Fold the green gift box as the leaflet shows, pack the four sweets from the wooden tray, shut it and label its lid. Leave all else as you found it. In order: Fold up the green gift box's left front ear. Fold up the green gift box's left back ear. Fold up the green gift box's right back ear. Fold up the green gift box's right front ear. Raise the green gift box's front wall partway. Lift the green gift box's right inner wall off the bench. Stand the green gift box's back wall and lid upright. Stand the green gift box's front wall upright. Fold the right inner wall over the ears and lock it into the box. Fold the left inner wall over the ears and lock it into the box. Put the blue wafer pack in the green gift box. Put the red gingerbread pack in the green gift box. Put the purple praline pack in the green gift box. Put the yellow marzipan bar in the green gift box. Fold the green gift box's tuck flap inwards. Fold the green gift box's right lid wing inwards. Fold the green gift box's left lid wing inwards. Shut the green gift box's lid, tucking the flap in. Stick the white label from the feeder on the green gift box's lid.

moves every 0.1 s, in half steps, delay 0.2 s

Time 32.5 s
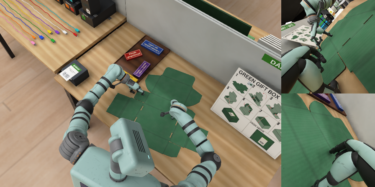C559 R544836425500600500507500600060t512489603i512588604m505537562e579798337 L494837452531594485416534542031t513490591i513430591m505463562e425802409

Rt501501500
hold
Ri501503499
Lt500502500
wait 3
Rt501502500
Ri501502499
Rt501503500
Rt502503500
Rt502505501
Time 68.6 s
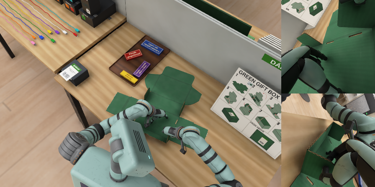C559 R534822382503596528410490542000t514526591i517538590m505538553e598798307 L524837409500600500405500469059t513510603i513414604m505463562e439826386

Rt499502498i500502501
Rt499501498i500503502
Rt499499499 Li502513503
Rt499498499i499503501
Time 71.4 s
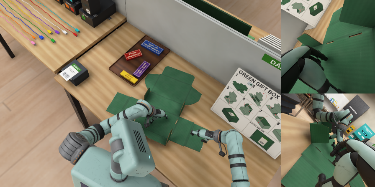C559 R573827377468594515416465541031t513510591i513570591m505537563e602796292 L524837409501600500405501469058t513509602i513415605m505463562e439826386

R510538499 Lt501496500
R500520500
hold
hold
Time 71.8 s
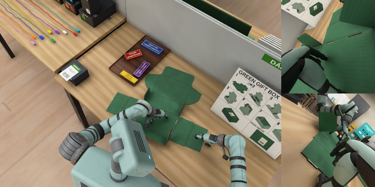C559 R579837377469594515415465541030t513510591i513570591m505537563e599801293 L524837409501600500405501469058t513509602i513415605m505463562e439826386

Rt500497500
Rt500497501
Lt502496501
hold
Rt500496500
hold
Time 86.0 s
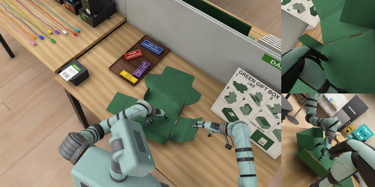C559 R574805379469594515416466541079t513491604i517588604m503578606e606785295 L524836409501600501405501469055t515507602i513418606m505463562e439826386

hold
Li502508501
Lt498501502i500494498
Li500492498m500500502
Lt498508498i501486495m499498511
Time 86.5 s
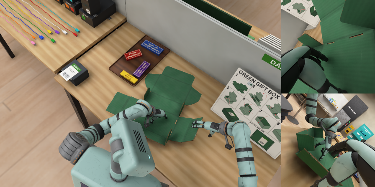C559 R574805379469594515416466541080t513489603i518589604m503590605e606785295 L524836409501600501405501469055t515507602i513418606m505463562e439826386

Lt498515493i503485493m498476531
Lt500521488i503480488m498449532
Lt499519487i503487491m499436518
Lt499511491i503490491m500445498
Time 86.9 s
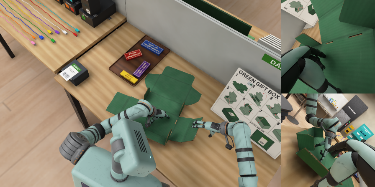C559 R575805379469594515416466541080t513489603i518589604m503590605e606785295 L525838409499600500405499469074t512516601i514404600m504454585e440826386

Lt500504495i502495495m500460492
Lt501502498m500477490
Lt501501499m500494497
Lm500502501
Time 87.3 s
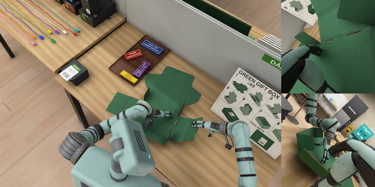C559 R575805379469594515416466541080t513489603i518589604m503590605e606785294 L524839409500600500405500469081t512531590i517391590m503389591e438827386

hold
hold
hold
hold
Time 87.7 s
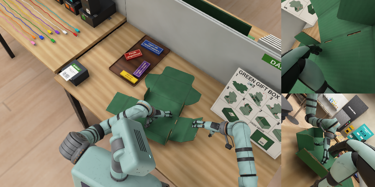C559 R575805379469594515416466541080t513489603i518589604m503590605e606785294 L524839409500600500405500469081t513531589i518390590m503389590e438827385

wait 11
R464472513496504495500t500510501i500490501m500494500 L487480509489492494500t500495504i500505504m500506504
R429448527495508491500t500516501i500485501m500489500 L474464519478484490500
R414440535494508490500i500487501m500487500 L467458523474480488500i500505504m500505504
R412446536494508490500t500506500m500489500 L467458523472480490500t500498502
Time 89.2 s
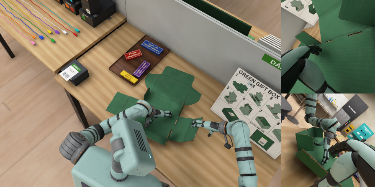C559 R572803380470594514416467543080t513491604i518587604m503588605e606784296 L523837410501600497406500466081t513531590i518391590m503390591e438827386

R412470539494510490500t500502500m500495500 L470460523472480490500e492494509
R409494544494510490500m500497500 L471460522474480488500t500498501i500503502m500502501
R409514547494508490500 L470462523474480488500t500501499i500500501m500501500
R410526546494508490500 L468464525474480488500t500499501i500502501m500501501
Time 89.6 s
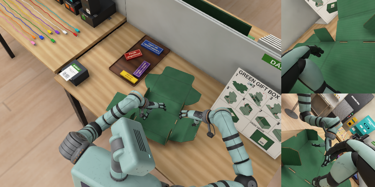C559 R553793388479597510416477550057t513504604i518574605m503575605e605778308 L517828414512597477412500452081t513526594i517395594m503395595e435825388

R410530546494508490500 L468468527472480490500t500492505i500507503m500504502
R410530546494508490500 L467470532472480490500t500501500i500501500m500499500
R412534545495510491500 L465472533474480488500t500502499i500497499
R418542542495510488500 L467474532475480490500m500498499e484494506
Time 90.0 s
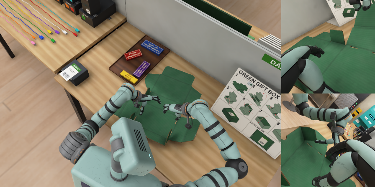C559 R534799399488599506418487556056t513505604i518574605m503574605e598777326 L511821419525589461420496440081t513524595i517399596m503397596e430823391

R432562532495510488500 L467474532475480490500e487494506
R448582519494510490500 L467476532474480488500e482492507
R461592510494508490500 L468478533474480488500e481492509
R468594506496508490500 L468478533474480491500e484492509
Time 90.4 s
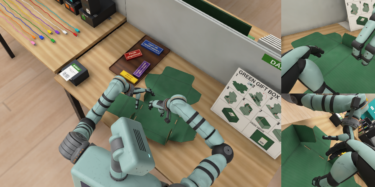C559 R517809408496600501422496562056t513505604i518574605m503574605e586778340 L504815427539577449430489430081t513526594i517396595m503396596e425822393

R473584502496506493500 L472484532474480491500
R479568500498504494500 L478490535474480488500
R486552499 L482498537474480488500
R493536498 L486506539475480490500
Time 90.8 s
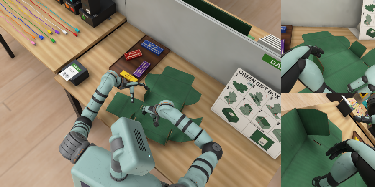C559 R510829410503600496425505566056t513505604i518574605m503574605e578787345 L498811434553562442440479423081t513526594i517396595m503396596e421820394

R499524496 L491512542475480490500
R502522496497500497500 L497520545474480488500
Rm501502501 L498524547472480490500
L500526545475480490500e524502500
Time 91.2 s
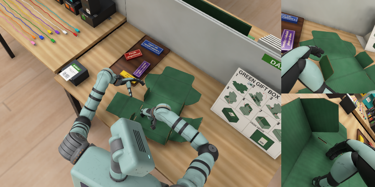C559 R508835410503600498426504567055t513505604i517572605m503573605e575791344 L495811443567545440449468420081t513526594i517396595m503396596e420820394

Ri501503500 L512534535478486487500e534506497
L529544518481494484500
Ri501504501m500503502 L547542493488502486500
Rm500504502 L560532475496506490500
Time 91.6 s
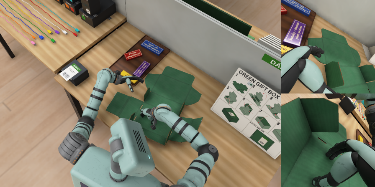C559 R508835410502600498426503567054t513505604i517572605m503572604e575792344 L496817452577526442456457421081t513526594i517396595m503396596e425821394

Ri501505501 L561518466
L555508468
Rm501505501 L532500482
Ri501505500 L509498495
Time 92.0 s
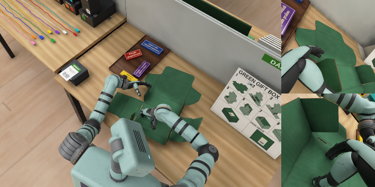C559 R508835410502600498426503567055t513505604i517572605m503572605e575792344 L508825448578517439451456425081t513526594i517396595m503396596e433823391

Ri501505500
Rm500505502
Ri501506501 L498498501
hold
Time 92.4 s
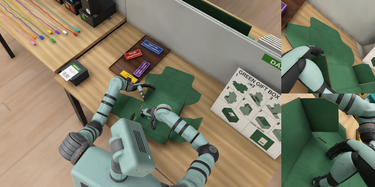C559 R508835410502600498426503567055t513505604i518572605m504573605e576792344 L512825446578517440451456424081t513526594i517396595m503396596e435824389

hold
L497498503
Ri502507499m500505501
hold
hold
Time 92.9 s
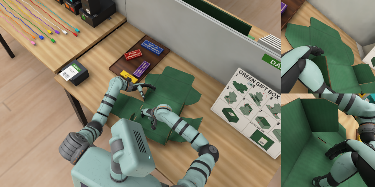C559 R508835410502600499426502567056t513505604i518573606m504573606e576792344 L512825446578517440451456424081t513526594i517396595m503396596e435824389

L495498494
Ri501507499 L491500487
L491498487
L492494488
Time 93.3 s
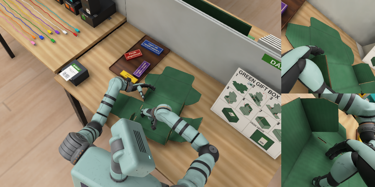C559 R508835410502600499426502567056t513505604i518573606m504573605e576792344 L511825445578517440451456424081t513526594i517396595m503396596e435825389

L492486491499500498500e502506493
Rm499506502 L493480492499500496500e502504493
Ri501508500 L492474488498498494500i500501500
L490470485498496491500
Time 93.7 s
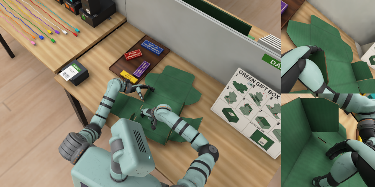C559 R508835410502600499426503567055t513505604i518573605m504573605e576792344 L510823442578516440451456424081t513526594i518395594m503395596e434827387

L486470481498496489500i500501500
L482470473500496487500
R499522498 L480472467503494485500m499504502
L477478462503494482500m498505503
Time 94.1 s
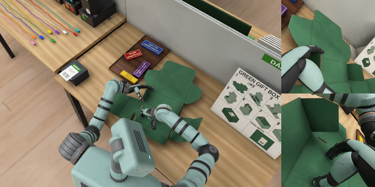C559 R508835410502600499426503567056t513505604i518573605m504573605e576792344 L508817439581511442450459423081t513526594i518396595m505392594e432828384

Ri502509499 L475486458503496482500m497506504
Rm499507502 L472496458504500480500e472522455
L472504458506502482500m496507504e470518457
L473510460505504485500e470516460
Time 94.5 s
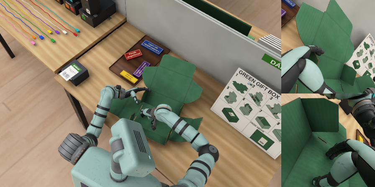C559 R508835410502600499426503567056t513505604i518574605m503573605e575792344 L504812430583502445448470420081t513526594i518396595m507393594e429833375

Ri500501500 L474514461505506488500m492506503e466510466
Ri499499500 L476518466503508492500
Ri499497501m500509503 L481520472502506496500m490504501
Ri499496501m501509503 L484520479499504498500m490502500
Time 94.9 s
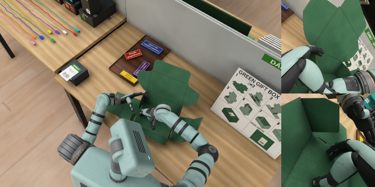C559 R507835410503600499426503567059t513505604i519581605m503572604e575792344 L498813422581497442442483420081t513526594i519397595m509397597e422837366

Ri499495501 L491514489497504500500
Ri499493501m501510503 Lm489498499
Ri499492500 Lm490497498
Ri498491500m502510503 Lm490496498
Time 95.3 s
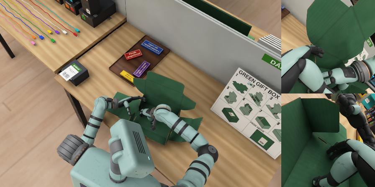C559 R507835410503600499426503567059t513505604i519580605m503572604e575792344 L495815417579498439439488421081t513526594i518397595m507400598e419838362

R503514497i498491500m502511503 Lm489495497
R506476492496500498500i499492501 L498510501m489494497
R506436482500498503500i500496501m502511503 L497512500m488494497
R496418459507492508500i501501500m500499500 Lm487494497
R485430428509484508500i501503500m499493498 L499510498m487494496
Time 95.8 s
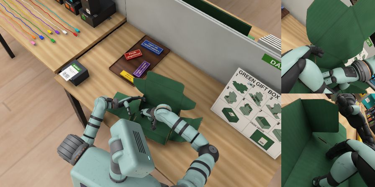C559 R508832409502600499426502567058t513505604i517570605m504581607e578789344 L495815417579498439439488422081t513526594i518396595m508399597e419838361

R478454411509478508500m499492498 Lm486494496
R472474403511476509500i500502500m499495498 Lm486495496
R468486398511476509500 Lm485495496
R467494401507480508500
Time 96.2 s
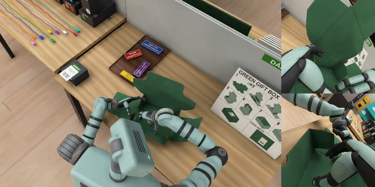C559 R505819396497600506420494559057t513505604i518572606m504576606e585786339 L495815417579498439439489421081t513526594i518396595m507396596e419838361

R469520416502486506500 Lm484496496
R473546439 Lm484496496
R488552476 Lm483497497
R505546512
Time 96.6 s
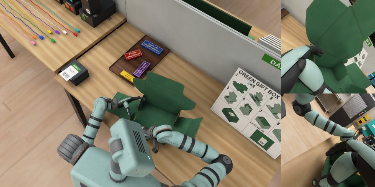C559 R498820375490599511413486547056t513505604i518573605m503574605e589792331 L495815416579498439439489421081t513526594i518396595m506395596e419838361

R515520532 Lm482497497
R519494537 Lm482498497
R519478537 Lm482498496
R520474538 Lm482498496
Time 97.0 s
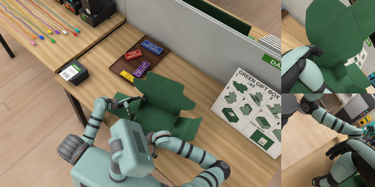C559 R499828376490599511413486546056t513505604i518573605m503574605e588796329 L495815416579498439439489421081t513526594i518396595m505395596e419838361

R520478541 Lm482498496
R521484543m499499500
R521490545
R521494543
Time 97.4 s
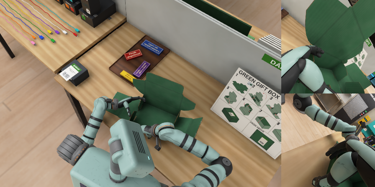C559 R502824383490599511412486546056t513505604i518573605m504574605e589792331 L495814416579498439439490421081t513526594i518396595m504396596e419838361

R512496526 Lm483496496
hold
Lm482496495
R500500503
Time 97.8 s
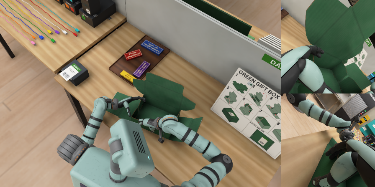C559 R506822391489599511412486546056t513505604i518573605m504574605e589789333 L495814416579498439439490421081t513526594i518396595m504396596e419838361

Rm499500501 L500514506488498505500
R503500503500500500500 L504514505492492507500e488502492
Rm498500501 L508514501498486507500m483495495e484502485
R503500503 L510514499499484508500m483495495e489504478
Rm498500500 L510514499499482508500e492504478
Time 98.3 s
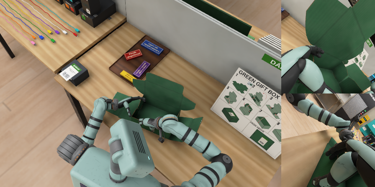C559 R506822391489599511412486546056t513505604i518573605m504574606e589789333 L496815416582500442443491419081t513526594i518396595m503396596e418838359

L510518496507482508500e488504476
Rm499500499 L510520494511484506500m485497496e485502476
L507522496513488502500m486498497e484500482
L506520500511492498500m487500498e484498487
